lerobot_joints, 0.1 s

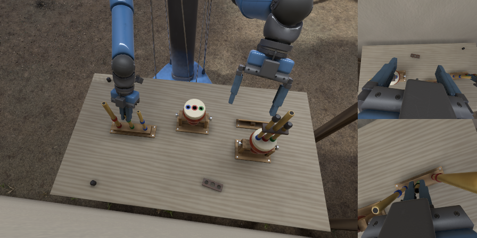R joints -11 10 68 -11 -55 28, 568 -155 135, 42 -8 -91, -21 -98 -1, 13. L joints 10 16 108 15 -87 -20, 631 258 425, 62 -15 -77, -23 -97 0, 94. Torso joints 845. Base. Camera 911 112 881, -43 -7 -90, -12 99 -2
{"right_j1.pos": -11.3, "right_j2.pos": 10.0, "right_j3.pos": 68.1, "right_j4.pos": -11.3, "right_j5.pos": -55.4, "right_j6.pos": 27.8, "right_grip.pos": 14, "left_j1.pos": 10.3, "left_j2.pos": 15.7, "left_j3.pos": 108.2, "left_j4.pos": 14.8, "left_j5.pos": -86.5, "left_j6.pos": -19.6, "left_grip.pos": 100, "t1.pos": 845.0, "forward.pos": 0.0, "left.pos": 0.0, "turn_left.pos": 0.0}

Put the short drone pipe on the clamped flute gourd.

{"right_j1.pos": -11.3, "right_j2.pos": 9.6, "right_j3.pos": 70.9, "right_j4.pos": -11.0, "right_j5.pos": -57.9, "right_j6.pos": 27.3, "right_grip.pos": 0, "left_j1.pos": 10.3, "left_j2.pos": 15.7, "left_j3.pos": 108.2, "left_j4.pos": 14.8, "left_j5.pos": -86.6, "left_j6.pos": -19.5, "left_grip.pos": 100, "t1.pos": 845.0, "forward.pos": 0.0, "left.pos": 0.2, "turn_left.pos": 0.0}
